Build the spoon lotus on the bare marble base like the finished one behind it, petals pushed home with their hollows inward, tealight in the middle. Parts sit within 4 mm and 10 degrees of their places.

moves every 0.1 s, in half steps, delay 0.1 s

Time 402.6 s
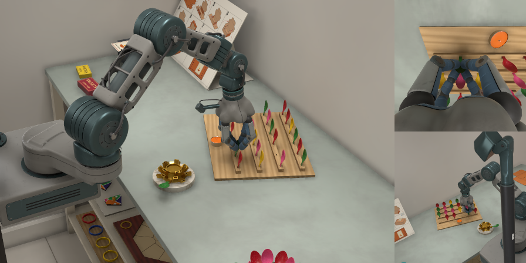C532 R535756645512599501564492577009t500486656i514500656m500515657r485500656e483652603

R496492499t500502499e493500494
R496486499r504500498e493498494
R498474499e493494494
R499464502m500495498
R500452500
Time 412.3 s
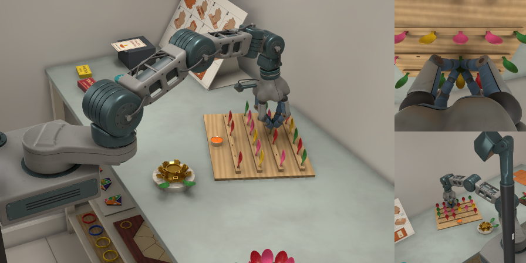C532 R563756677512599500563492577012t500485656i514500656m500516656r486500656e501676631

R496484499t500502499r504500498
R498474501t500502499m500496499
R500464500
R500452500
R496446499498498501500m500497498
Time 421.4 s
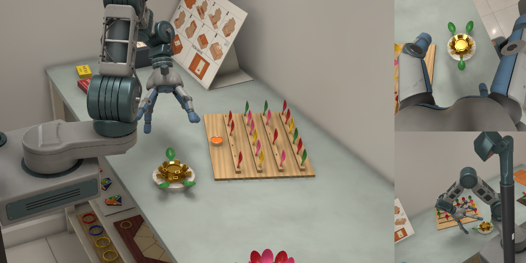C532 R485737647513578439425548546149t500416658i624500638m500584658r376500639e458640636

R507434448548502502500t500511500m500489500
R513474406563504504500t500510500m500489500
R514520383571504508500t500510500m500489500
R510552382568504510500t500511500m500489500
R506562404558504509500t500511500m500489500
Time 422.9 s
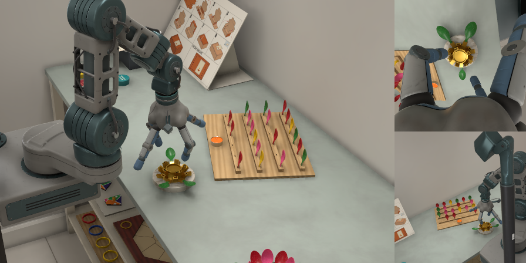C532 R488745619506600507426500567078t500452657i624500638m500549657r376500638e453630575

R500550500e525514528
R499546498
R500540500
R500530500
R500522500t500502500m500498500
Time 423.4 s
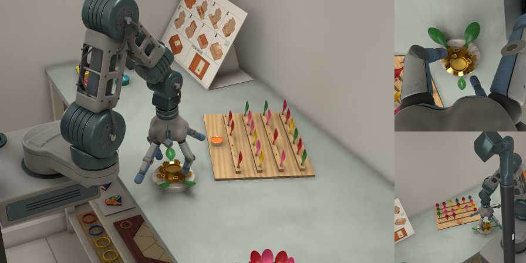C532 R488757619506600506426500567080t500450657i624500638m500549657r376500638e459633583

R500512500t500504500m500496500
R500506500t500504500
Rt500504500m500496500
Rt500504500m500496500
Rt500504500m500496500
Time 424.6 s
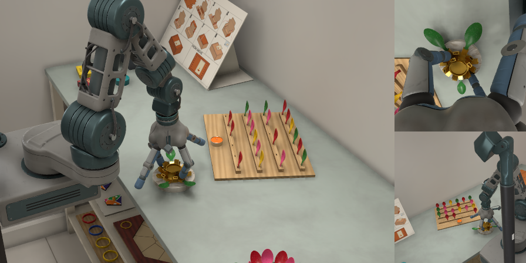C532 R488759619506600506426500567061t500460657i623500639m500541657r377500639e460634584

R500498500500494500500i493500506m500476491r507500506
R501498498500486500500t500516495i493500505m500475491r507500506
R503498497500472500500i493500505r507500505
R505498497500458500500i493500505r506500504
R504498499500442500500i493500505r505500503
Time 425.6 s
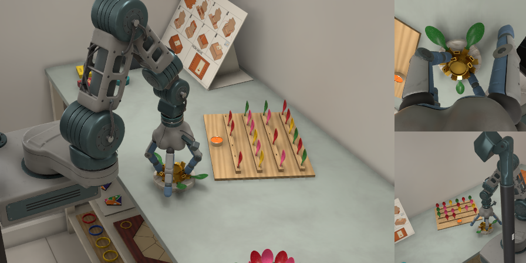C532 R490759618500600508400500498058t500462656i605500653m500539657r396500653e462636582

R503498503500454500500i499500500r504500502
R501498502500466500500t500513496i496500502m500477492
R500498500499480502500t500506498i498500501m500490497r501500500
Rt500499500i501500500m500501500r498500499
Rt500497500i502500499m500503500
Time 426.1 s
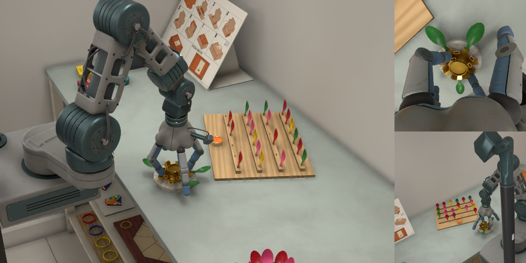C532 R490759618497600508406500466059t500461656i603500653m500540657r400500655e463636582

Rt500496500m500504500
Rt500491501i507500495m500509500r491500495
Rt500490501i512500492r486500491
Rt500493501i514500490r486500490
Rt500498500i512500490m500502500r487500490
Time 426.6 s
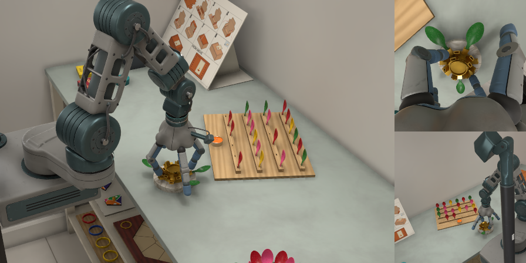C532 R490759618497600508406500466079t500451657i612500648m500548657r389500649e463636582

Ri509500493r490500492
hold
R498492499i503500497r496500496
R498480499r498500498
R500464500
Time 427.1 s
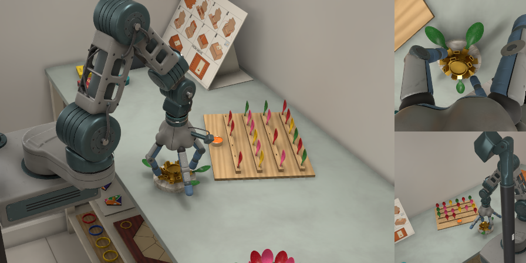C532 R490758618497600508406500466080t500450657i624500639m500549657r377500639e462635581

R502448501
R502444501
R500452500
R498470499
hold
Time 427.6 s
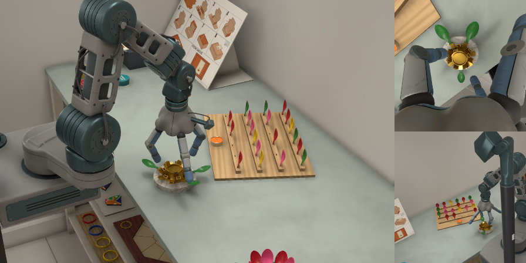C532 R490746618497600508406500466080t500450657i624500638m500549657r376500638e455632575

R499498502
hold
hold
Rt500499500m500501500
Rt500491503i494500505m500509503r505500505
Rt500480504i484500512m500524504r516500512
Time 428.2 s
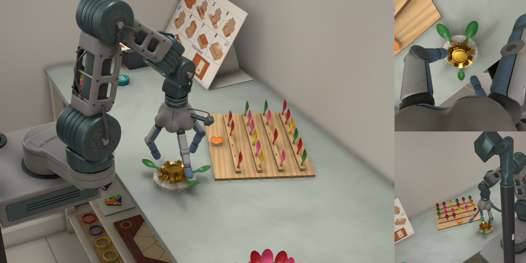C532 R490745618497600508406500466084t500448658i623500639m500551658r377500639e455632575

Rt500465501i475500517m500536501r525500517
Rt500466497i475500514m500535497r526500515
Rt500476496i482500509m500524496
hold
hold
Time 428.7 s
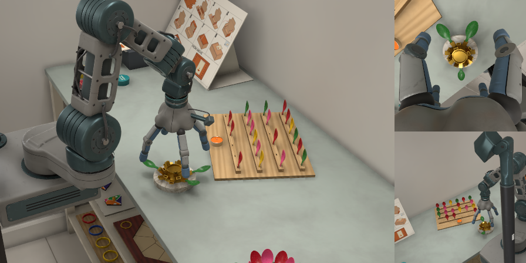C532 R490745618497600508406500466160t500407657i595500657m500592658r405500657e455632575

Ri499500501
R504492499500502500500t500509500i491500500m500492500r509500500
R511466499500506500500t500512500i487500500m500488500r513500500
R532448503500520500500t500512500m500488500r512500500
R574454511498548501500t500511500i489500500m500489500r512500500
R613474519496574501500t500512500i488500500m500489500r512500500
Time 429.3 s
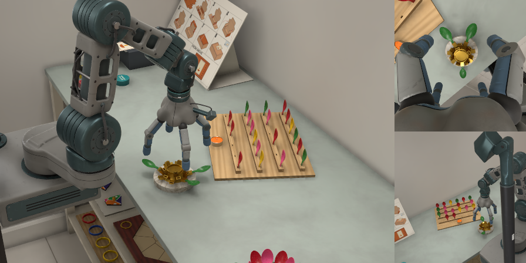C532 R495738619498600508403500477144t500419658i582500657m500581658r419500657e455631574

R627490523496592501500t500511500i488500500m500489500r512500500
R621496521498600501500t500511500i488500500m500489500r512500500
R613500519500602500500t500511500i488500500m500489500r512500500e573526541
R609504520501602498500t500511500i488500500m500489500r512500500e568530537
R603506518501602498500t500511500i488500500m500489500r512500500e564530538
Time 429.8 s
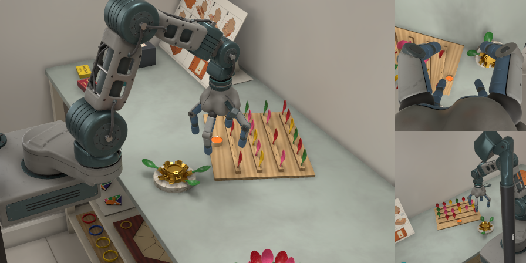C532 R526736624502600506418498558110t500437658i564500658m500566658r436500658e474637585

R603506520501602498500t500512500i488500500m500489500r512500500e563534540
R604506521503602497500t500512500i488500500m500489500r512500500
R608508517504602495500t500512500i488500500m500488500r512500500
R611510518506602495500t500512500i488500500m500488500r512500500
R617514522506602495500t500513500i488500500m500487500r512500500
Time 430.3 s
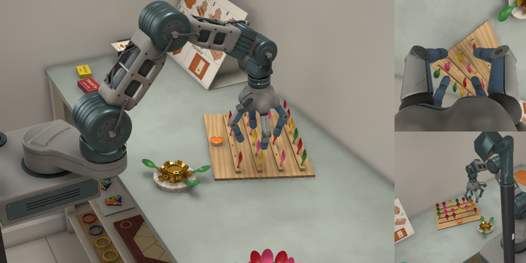C532 R553737629507600503497497600076t500455658i547500658m500550658r453500658e492647597

R623520522506596495500t500513500i487500500m500487500r513500500
R617528522506582495500t500506500i487500500m500487500r512500500
R585540517506556495500t500506500i494500500m500494500r506500500
R548542508504530495500i495500500m500494500r505500500
R520526502t500504499i496500499m500495499r504500499
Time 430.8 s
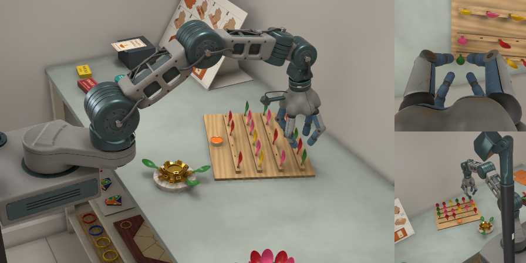C532 R580745634510599501562493578046t500469658i532500658m500534658r468500658e508664608

Rt500501500i498500500r502500500
hold
Rm500499500
R500500500500500500500t500503500i497500500m500498500r502500500
R500506500t500506500i495500500m500496500r505500500
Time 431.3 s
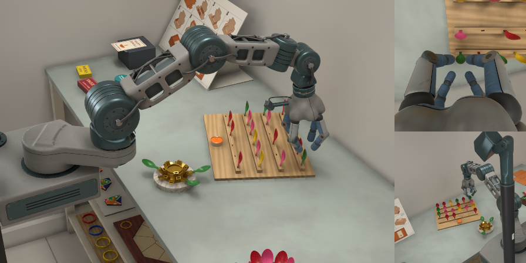C532 R581747635512599502563491577040t500471658i530500658m500529657r470500658e508665608

R502512501i494500500m500495500r505500500
R502516501i496500500r504500500
R504518501t500504498i495500498m500495498r505500498
R502518501t500500499i499500500m500498500r501500500
R502518501
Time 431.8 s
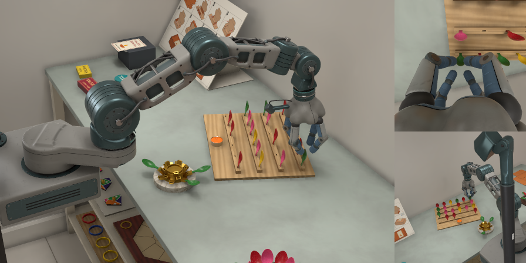C532 R582750635512599502563491577027t500478657i523500657m500523657r477500657e509667609

R502516501t500498501
R502516501t500501501i498500500m500499501r502500500
R502514501t500504500i495500500m500496500r505500500
R502514501t500505500i495500500m500495500r505500500
R502510501t500505500i495500500m500495500r505500500
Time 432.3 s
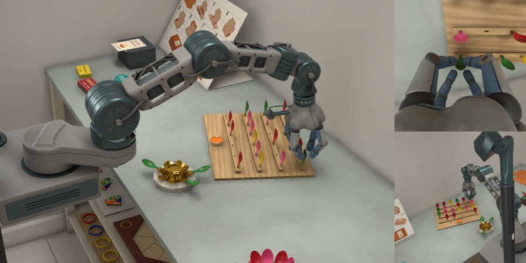C532 R583754635512599502563491577024t500479657i521500657m500521657r479500657e510669609

R500506500t500504500i496500500m500495500r505500500
Rt500502500i496500499m500497499r504500499
Ri499500500m500499500r501500500
Rt500502499i496500498m500497498r503500498
Rt500503499i495500498m500495498r504500498
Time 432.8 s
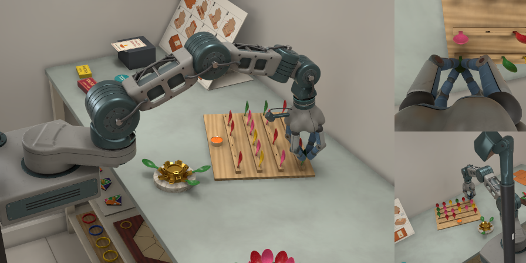C532 R583756635512599502563491577014t500483657i516500657m500516657r484500657e511669609

Rm500496498
R498498499i497500499
R496494501t500502499i497500498m500496498r504500498
R496488501i496500498
R498478501r504500498
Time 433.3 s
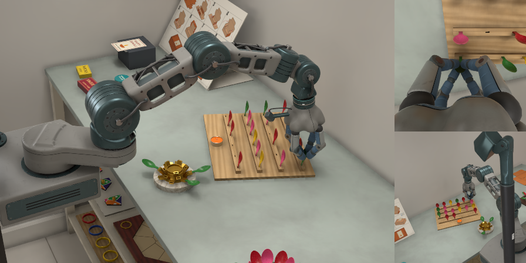C532 R582755635512599502563491577010t500485657i514500656m500515656r486500656e510668609

R498468499
R498456499m500496498
R498448499
R482442490502506501500e479468479
R456438479508514500500
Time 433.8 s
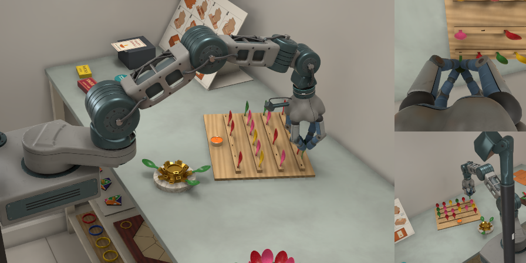C532 R582744635512599502563491577010t500485656i513500656m500514656r486500656e507662607

R423452458518528501500t500502499m500495498r505500498
R394478443530540505500t500503499i496500498
R377500436539552508500i495500498m500494498r506500498
R371506437547560512500m500494497
R368510438551566519500t500503498r506500497
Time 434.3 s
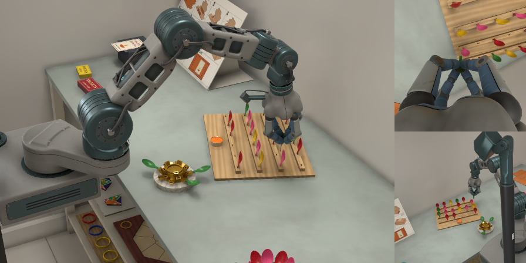C532 R558737623514597520585478548009t500486656i513500656m500514656r486500656e486642583

R370514439555568527500
R371518435557568532500
R371520435558566536500
R373522437558564542500
R375524438557560548500
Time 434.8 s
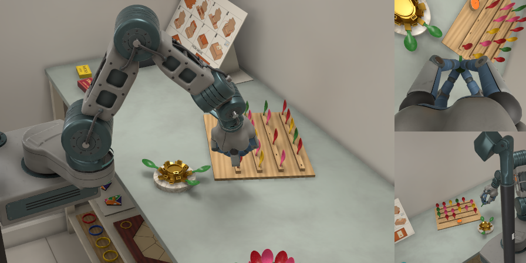C532 R525741607514582555598495483009t500486656i513500656m500514656r487500656e470636558

R375526438554552549500e487538388
R374528440552546549500e481554375
R378540447547538545500e481576375
R387554458540530541500e477594387
R420562482530520532500
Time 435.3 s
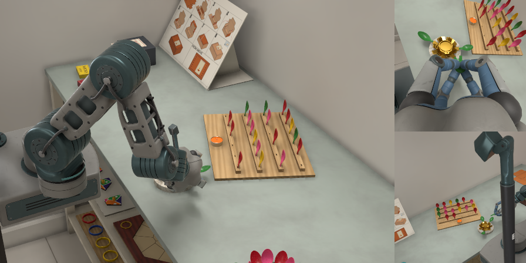C532 R494749593513557581575547454009t500486656i513500656m500514656r487500656e466651529

R459562505517512520500
R492546514507506511500t500502500i497500499m499495498r504500498
R500522508t500501500i499500499m499496499r503500499
Ri498501499
Rm499496498
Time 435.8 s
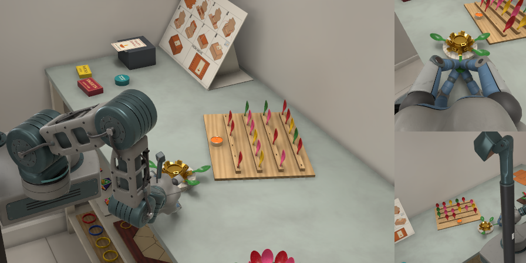C532 R486760593513549586564562455010t500486657i513500656m500514656r486500656e470664523

Rm499495498
R499500502m499495497r504501498
R500500506497498503500m499495498
R503500511494498505500t500502499m499495497
R503502511m499495498r505501498
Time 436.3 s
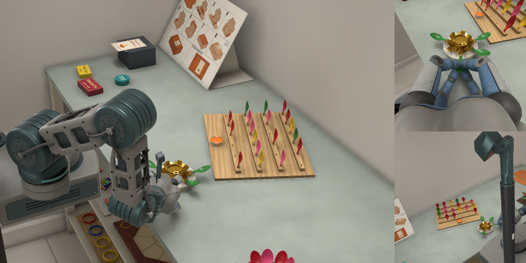C532 R486760594512551585564562454010t500486657i513500656m500514656r486500656e471662525

R500504508i497501498m499495497
R501504504m499494497r505501497
R500504506m499494497r505501497
R502504507m499494497r505501497
R500502506
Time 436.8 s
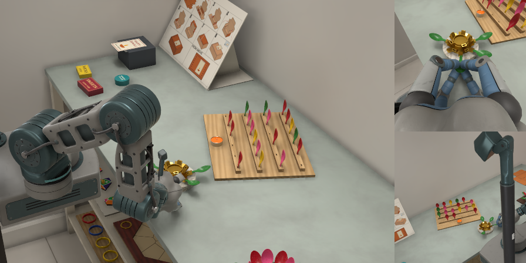C532 R486761596511552585563562454009t500486656i513500656m500514656r487500656e473663526

hold
hold
hold
R503502505t500503498i495501498m499493496r506501497
R502504507500498500500t500507496i490501495m499488493r511501494
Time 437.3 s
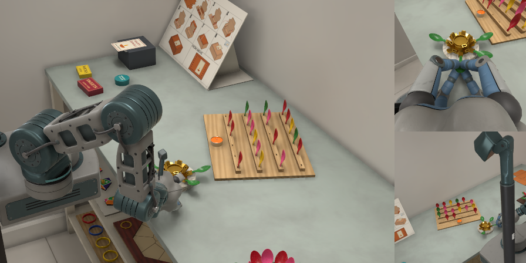C532 R486761596512552585563562454009t500486656i513500656m500514656r487500656e473663526

R502504509t500508496i488501494m499485492r514501492
R502504509t500508496i488501494m499485492r515501492
R502504509m499485492
R502504509i487500492m500486492
R500504508
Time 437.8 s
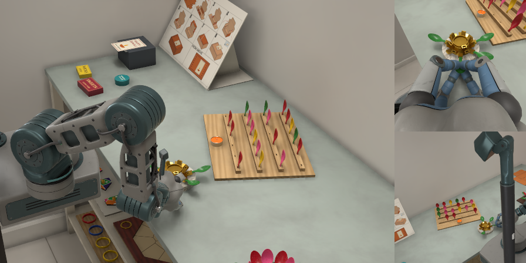C532 R487762598511552585564562454006t500487655i511500655m500513655r488500655e475664528

hold
hold
R499500502r513500493
Rt500504498i492500496m500491495r509500495
R500500500t500498501i501500500m500500499r500500499
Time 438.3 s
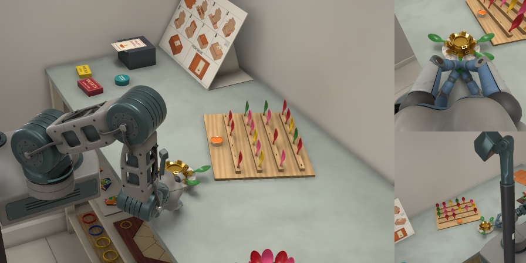C532 R486762598511552585564562454007t500487655i511500655m500513655r488500655e475664528

Rt500494502i508500502m500506502r494500502
R500500500t500493502i509500502m500506502r493500502
R501498498t500493502i509500503m500506502r493500502
R500496494t500497501i504500502m500503501r496500501
R498492487i501500500r499500500
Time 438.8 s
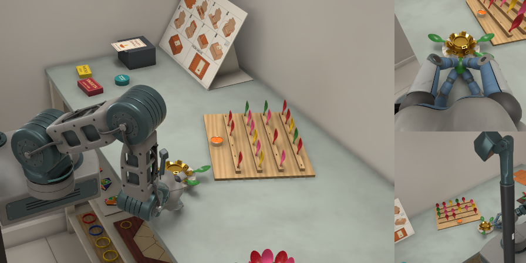C532 R486761598511552585564562454021t500479658i520500658m500520657r480500657e475664527

R496486478t500501500i499500500
R498478470t500497500i503500500m500504500r497500500
R514462481495496494500
R536446498491494489500
R567450534483486478500
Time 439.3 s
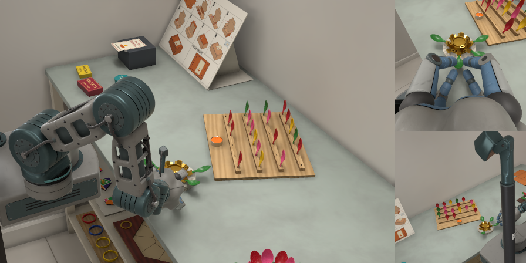C532 R489753593511554583567558453027t500477658i523500658m500523657r477500657e468654528

R589464564474478467500e515444598
R601476580466472461500e513450612
R602478585463468456500
R602480585459462455500
R604482587455456453500
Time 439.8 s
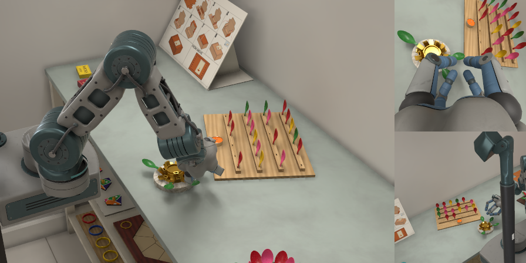C532 R514747612513572568592517464028t500476658i523500658m500524657r477500658e472642555

R602482586451452454500
R602482586450448456500
R602486586449444460500
R604488587448442466500
R604490585446442470500e554532606
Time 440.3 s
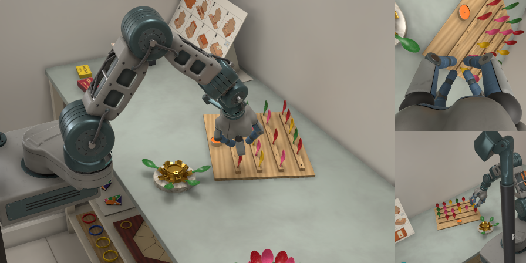C532 R541743634517590540596476514028t500476658i523500658m500524657r477500658e480641580

R602492585449444474500
R602496585452446479500
R604498585455450484500
R603504583460454488500
R595512574467462492500
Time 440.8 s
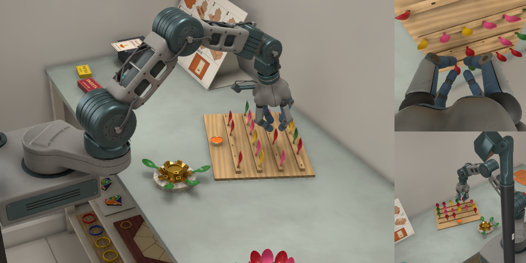C532 R567741656521597511572477566028t500476658i523500658m500524657r477500658e497656611

R570528552476474495500
R544538528486486498500
R521530506
hold
R502504499499500498500
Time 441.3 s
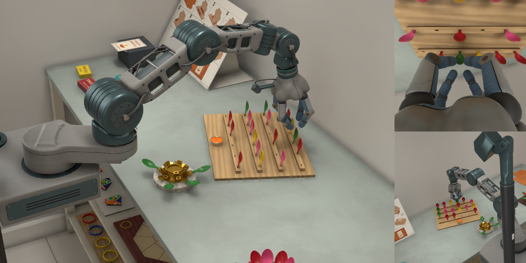C532 R578747664521598503562484577028t500476658i523500658m500524657r477500658e504668625

hold
hold
hold
hold
R507512498
R511526499
